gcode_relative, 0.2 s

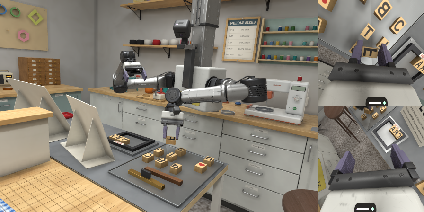R 470 -36 307, 11 77 -63, 98 -20 -8, 94. L 517 336 94, 29 29 -91, 69 -72 -1, 41. Base. Camera 1122 1004 409, -61 -77 -20, -79 61 6

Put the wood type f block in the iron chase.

T2 G91 G1 X18.8 Y-26.0 Z0.0 A-1.1 B1.1 C-17.2 S29.7
